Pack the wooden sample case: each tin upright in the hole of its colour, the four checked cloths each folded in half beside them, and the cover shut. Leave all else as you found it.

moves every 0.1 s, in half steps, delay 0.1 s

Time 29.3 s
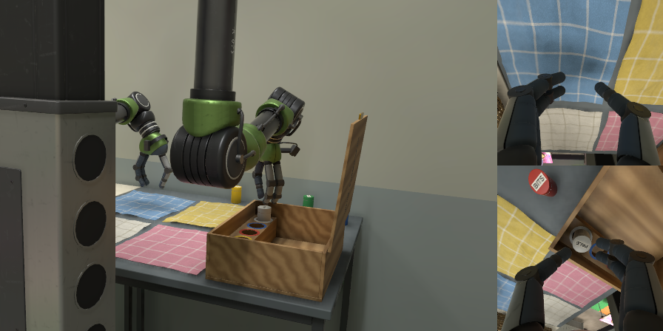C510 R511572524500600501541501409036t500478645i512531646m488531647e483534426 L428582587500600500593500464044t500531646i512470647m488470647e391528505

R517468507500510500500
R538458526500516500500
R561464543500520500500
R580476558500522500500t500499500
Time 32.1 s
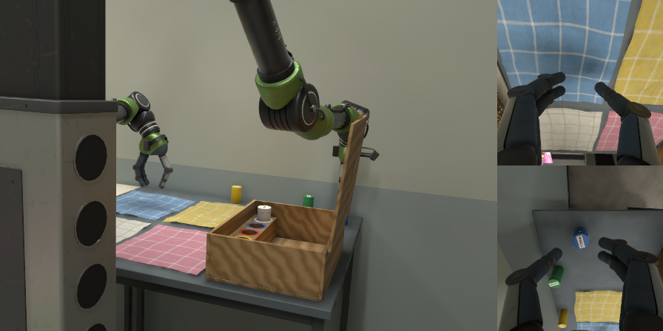C510 R573579573500600500477500403054t500464645i512535646m488534647e519514480 L428582587500600500593500464044t500531646i512470647m488470647e391528505

R500532496
R498542495
R498544495502498501500
R498542495
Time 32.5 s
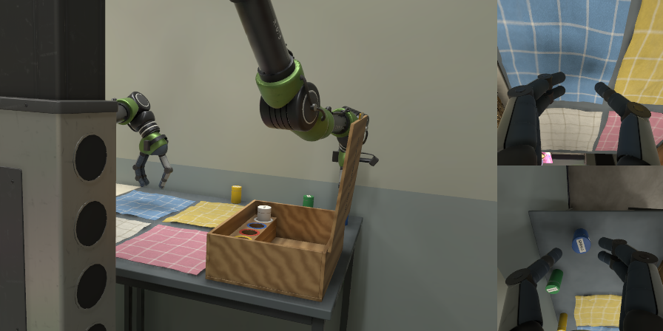C510 R573584573500600500477500403054t500464645i512535646m488534647e520513481 L428582587500600500593500464044t500531646i512470647m488470647e391528505

R498534495
R497522494
hold
R497504494
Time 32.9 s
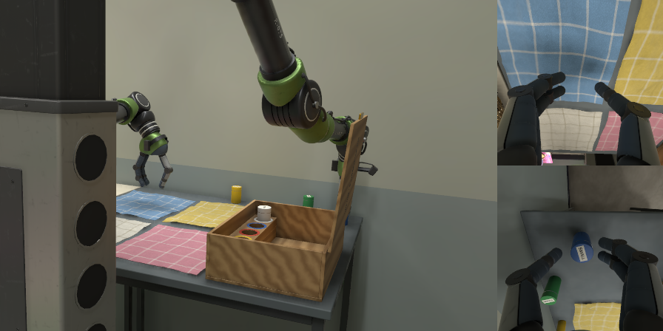C510 R573590573500600500478500402054t500464645i512535646m488534647e521512482 L428582587500600500593500464044t500531646i512470647m488470647e391528505

hold
hold
R499498493
hold
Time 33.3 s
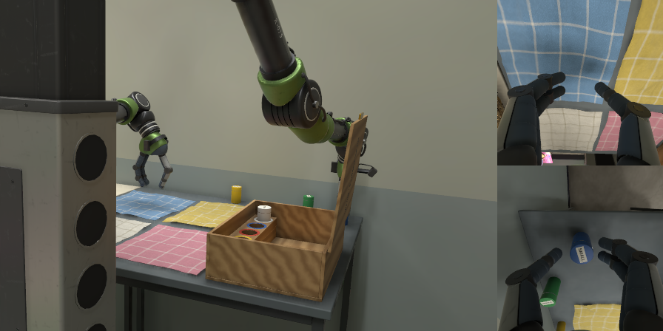C510 R572590573500600500478500402054t500464645i512535646m488534647e521512482 L428582587500600500593500464044t500531646i512470647m488470647e391528505

hold
hold
R498496495
hold
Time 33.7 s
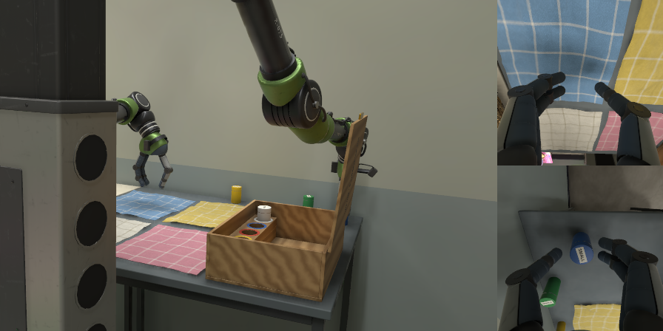C510 R573590573500600500478500402054t500464645i512535646m488534647e521512482 L428582587500600500593500464044t500531646i512470647m488470647e391528505

hold
Rt500505500i500495500m500495500
hold
Rt500505500m500495500
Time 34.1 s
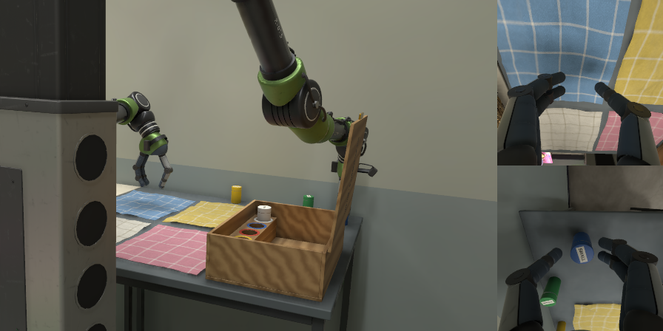C510 R573590573500600500478500402050t500466646i512533646m488533647e521512482 L428582587500600500593500464044t500531646i512470647m488470647e391528505

Rt500505500i500495500m500494500
Rt500505500m500494500
Rt500505500i500495500m500494500
Rt500505500i500496500m500494500
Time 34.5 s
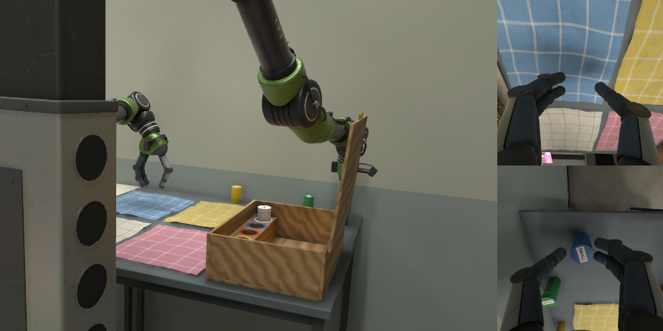C510 R573590573500600500478500402037t500472646i512528646m488526647e521512482 L428582587500600500593500464044t500531646i512470647m488470647e391528505

Rt500505500i500496500m500494500
Rt500505500i500496500m500494500
Rt500501500i500496501m500499500
Ri500496500
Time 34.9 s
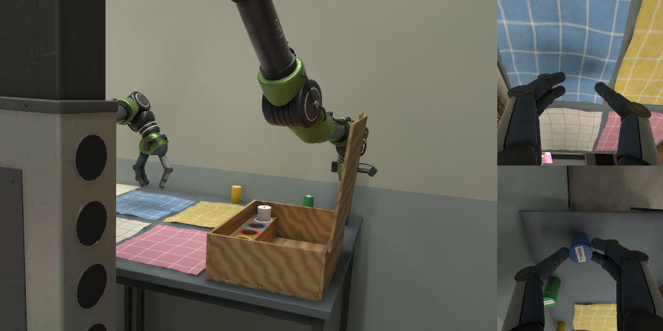C510 R573590573500600500478500402029t500477646i512523646m488522647e521512482 L428582587500600500593500464044t500531646i512470647m488470647e391528505

Ri500495500
Rt500502499i500499499m500497499
Rt500507498i500497499m500494498
Rt500510497i500495498m500492497
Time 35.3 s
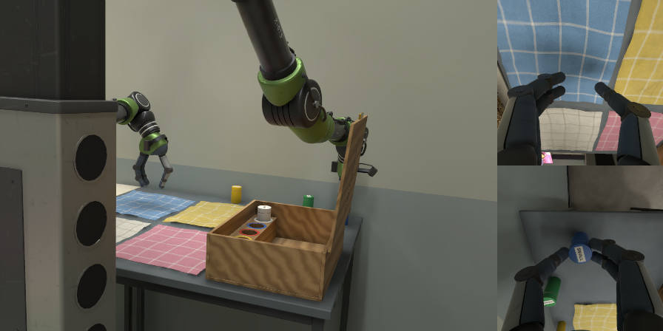C510 R573590573500600500478500403028t500476646i512521647m488521647e521512482 L428582587500600500593500464044t500531646i512470647m488470647e391528505

Rm500492498
Ri500494498
hold
hold
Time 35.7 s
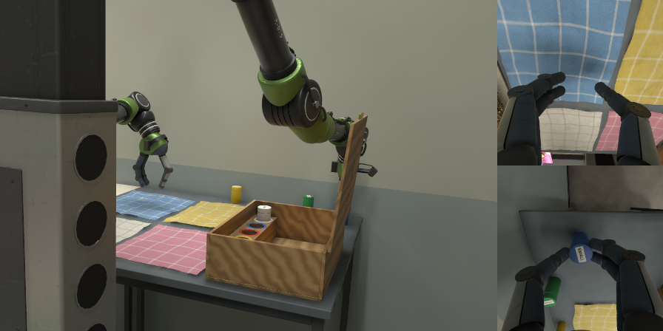C510 R573590573500600500478500402026t500478645i512521646m488521647e521512482 L428582587500600500593500464044t500531646i512470647m488470647e391528505

R497482494i500494498
R495460493t500509497m500492497
R491432491i500493498m500491497
R484414484
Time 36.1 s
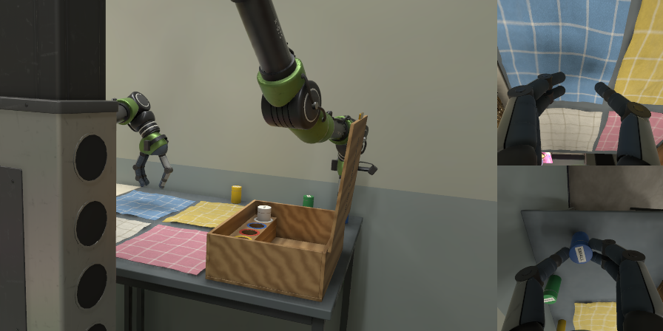C510 R572586573500600500478500402026t500478645i512521646m488521647e519514481 L428582587500600500593500464044t500531646i512470647m488470647e391528505

R468416466500496500500
R451428448499492502500t500510497
R438444434499488502500t500511497i500492498m500490497
R431452427499486502500
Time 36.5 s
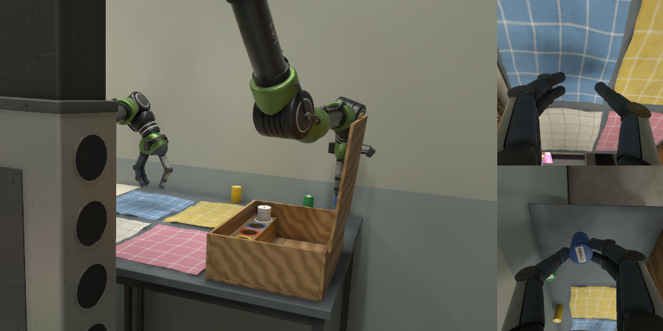C510 R566573568500600501480501402026t500478645i512521646m488521647e513521473 L428582587500600500593500464044t500531646i512470647m488470647e391528505

R428460424500486500500
R426462423500486500500
R425462422499486502500
R425464422499486502500
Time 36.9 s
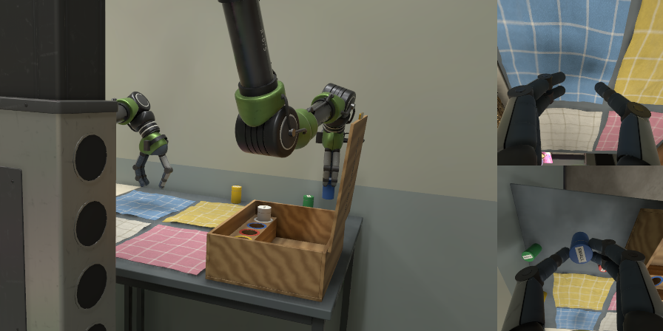C510 R554566556501600501488501401026t500478645i512521646m488521647e505528461 L428582587500600500593500464044t500531646i512470647m488470647e391528505

R425468422499486502500
R423476421499486502500
R421486420499486502500
R421496420499486502500
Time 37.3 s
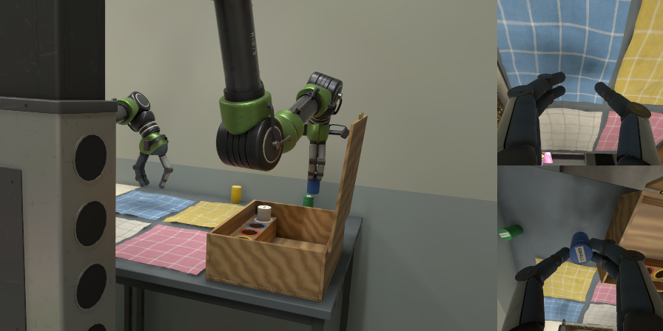C510 R541560544500600501496501400026t500478645i512521646m488521647e497532450 L428582587500600500593500464044t500531646i512470647m488470647e391528505

R421502420499486502500
R421504420499486502500
R419506419499486502500
R419506419500488500500
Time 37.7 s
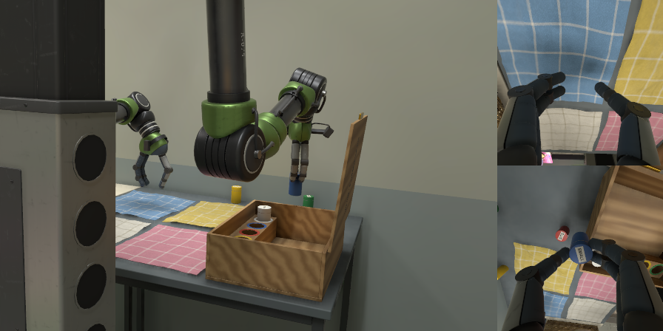C510 R528560531500600501504501400026t500478645i512521646m488521647e488534436 L428582587500600500593500464044t500531646i512470647m488470647e391528505

R420506417500488500500
R421508420500488500500
R427520425499488502500
R437536433499490502500
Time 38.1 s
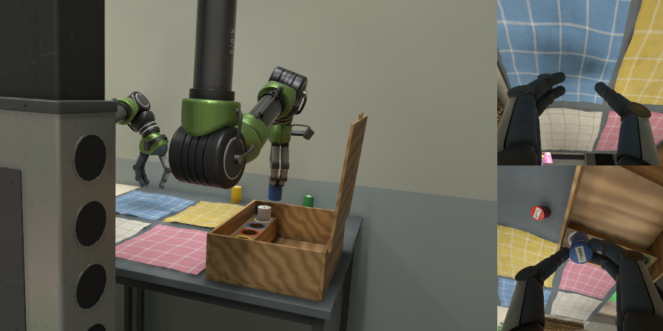C510 R514560518500600501511501401026t500478645i512521646m488521647e480533420 L428582587500600500593500464044t500531646i512470647m488470647e391528505

R457548453499492502500
R479552472
R495540488
R500524496
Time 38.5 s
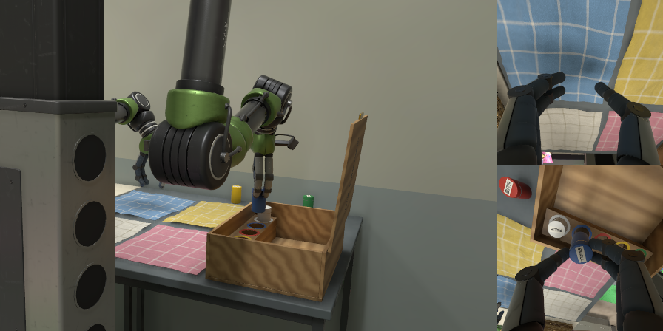C510 R507568511500600500516500401026t500478645i512521646m488521647e477531412 L428582587500600500593500464044t500531646i512470647m488470647e391528505

hold
hold
hold
hold
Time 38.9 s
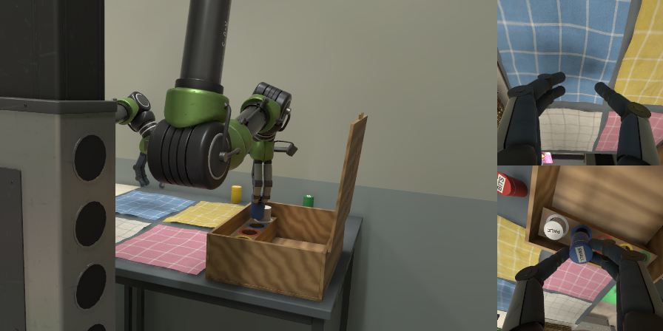C510 R507569511500600500516500401026t500478645i512521646m488521647e477531411 L428582587500600500593500464044t500531646i512470647m488470647e391528505

hold
hold
R503504495
hold
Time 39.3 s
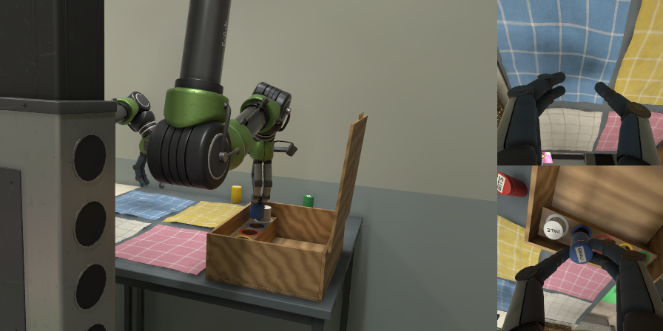C510 R507569511500600500516500401026t500478645i512521646m488521647e477531411 L428582587500600500593500464044t500531646i512470647m488470647e391528505

hold
hold
R502506497
R503510495
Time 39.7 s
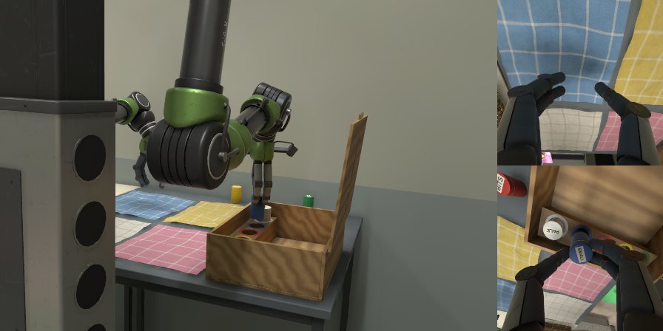C510 R507570511500600500516500401026t500478645i512521646m488521647e477531411 L428582587500600500593500464044t500531646i512470647m488470647e391528505

R503516495
R503520495
R503520495501500498500
R501518494
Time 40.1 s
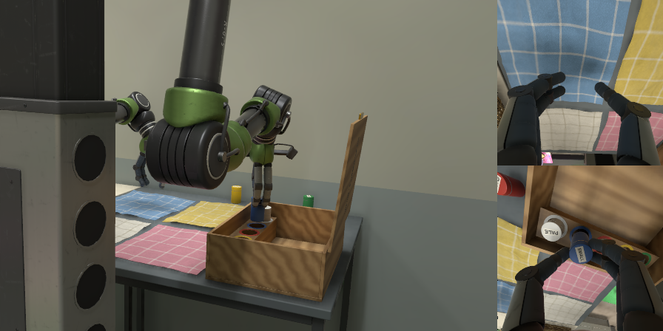C510 R507572511500600500516500401026t500478645i512521646m488521647e477531411 L428582587500600500593500464044t500531646i512470647m488470647e391528506

hold
R502508497
hold
hold
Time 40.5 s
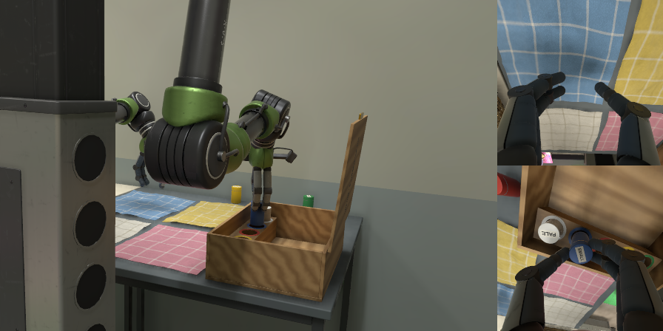C510 R507574511500600500516500401026t500478645i512521646m488521647e477531410 L428582587500600500593500464044t500531646i512470647m488470647e391528506

hold
hold
R502504497
R502508497
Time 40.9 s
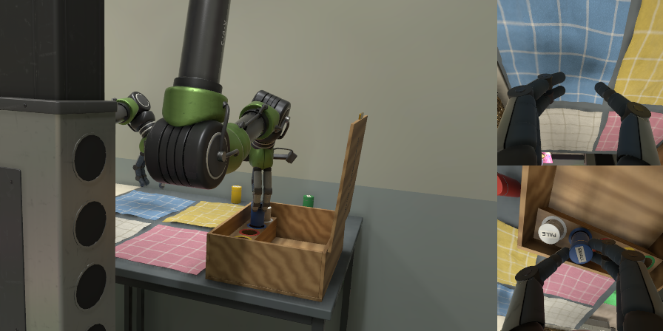C510 R507574511500600500516500401026t500478645i512521646m488521647e477531410 L428582587500600500593500464044t500531646i512470647m488470647e391528506

R502514497
R502518497
R500520496
R500520496
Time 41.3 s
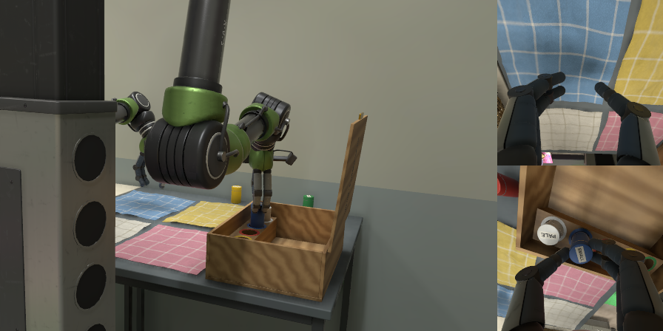C510 R507575511500600500516500401026t500478645i512521646m488521647e477531410 L428582587500600500593500464044t500531646i512470647m488470647e391528506

R502520497
R502520497499500502500
R503518495
R502514497
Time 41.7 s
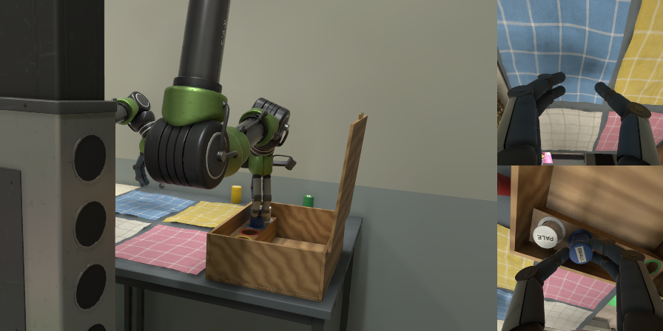C510 R507579511500600500516500401026t500478645i512521646m488521647e477531410 L428582587500600500593500464044t500531646i512470647m488470647e391528506

hold
R502506497
hold
hold
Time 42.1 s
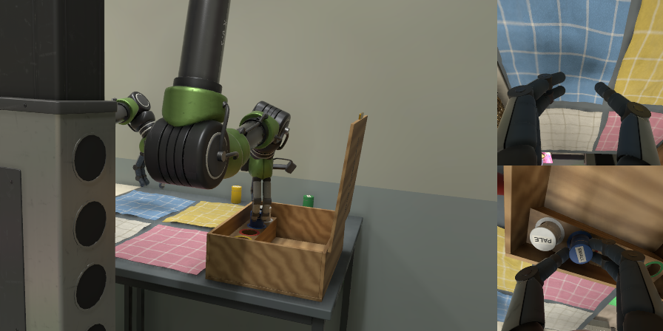C510 R507580511500600500516500401026t500478645i512521646m488521647e477531410 L428582587500600500593500464044t500531646i512470647m488470647e391528506

hold
Rt500499500i500505500m500505500
Rt500499500i500504500m500504500
Rt500501500i500504499m500504499
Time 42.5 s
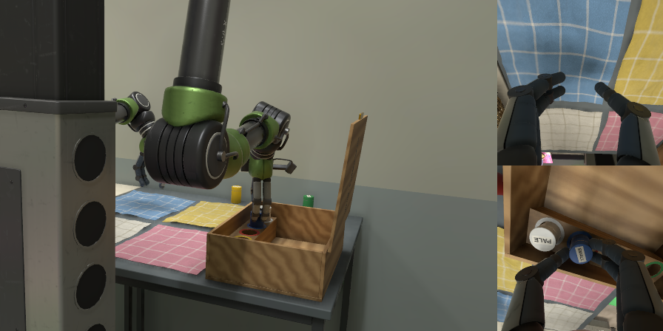C510 R507580511500600500516500401028t500477645i512523646m488523647e477531410 L428582587500600500593500464044t500531646i512470647m488470647e391528506

Rt500501500i500504499m500504499
Ri500505500m500505500
Ri500505501m500505501
hold
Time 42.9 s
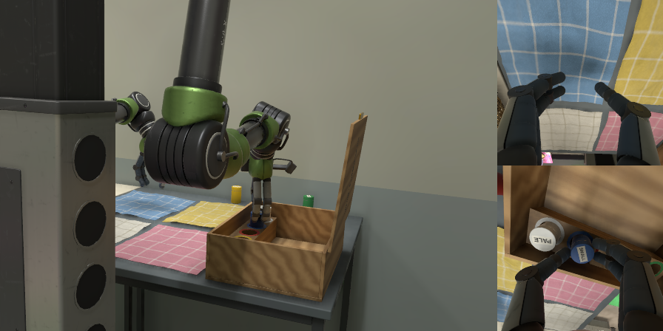C510 R507580511500600500516500401033t500478645i512528646m488528646e477531410 L428582587500600500593500464044t500531646i512470647m488470647e391528506

hold
Rm500501500
hold
hold
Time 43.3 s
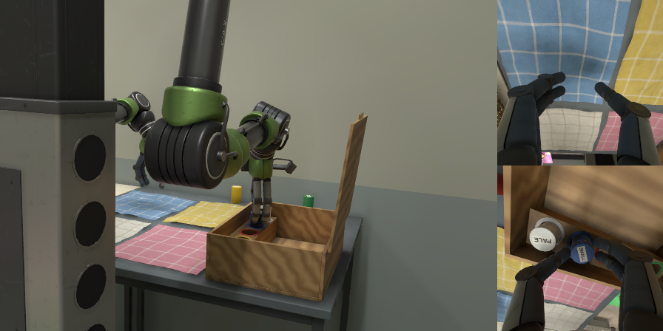C510 R507580511500600500516500401035t500478645i512530647m488530647e477531410 L428582587500600500593500464044t500531646i512470647m488470647e391528506

R502496497
R502488497
R502476497
R502468497
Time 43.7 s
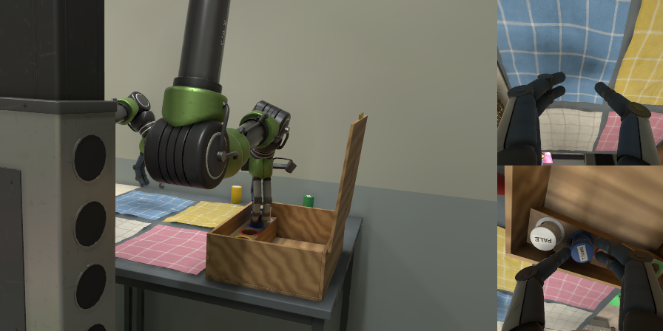C510 R507578511500600500516500401035t500478645i512530647m488531647e477531410 L428582587500600500593500464044t500531646i512470647m488470647e391528506

R502470497
R502476497i500501500
R503486495
hold
